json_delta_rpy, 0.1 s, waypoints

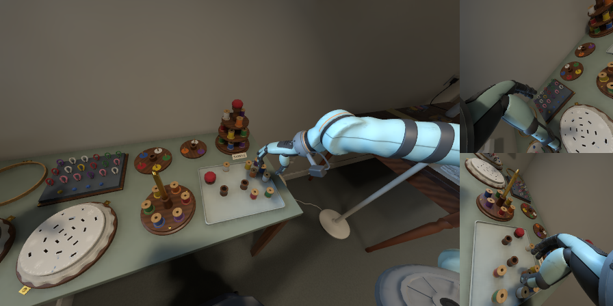R 439 -268 173, 0 1 -100, 82 57 1, 40, tips 13 13 104, 20 66 105, 6 66 105. L 466 295 304, 0 0 -100, -100 8 0, 81, tips 13 10 103, 20 -89 104, 6 -90 105. Base. Head -20 31. Camera 211 -31 519, 64 -29 -71, -33 -94 9

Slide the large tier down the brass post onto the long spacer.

{"right": {"position": {"x": -0.1, "y": 0.8, "z": -0.3}, "thumb": {"thumb_x": 0.1, "thumb_y": 0.1, "thumb_z": 0.0}, "index": {"index_x": 0.2, "index_y": -0.7, "index_z": 0.0}, "middle": {"middle_x": 0.0, "middle_y": 0.1, "middle_z": 0.0}}, "left": {"position": {"x": 7.7, "y": -5.7, "z": -7.4}, "rotation": {"roll": 0.4, "pitch": 0.4, "yaw": -0.7}, "grip": 0.83, "thumb": {"thumb_x": 0.0, "thumb_y": -11.0, "thumb_z": 1.0}, "index": {"index_x": 0.0, "index_y": 14.0, "index_z": 1.0}, "middle": {"middle_x": 0.0, "middle_y": 11.0, "middle_z": 0.0}}, "base": {"forward": -0.4, "left": -0.9, "turn_left": 0.0}, "head": {"pan": 0.4, "tilt": 0.0}}
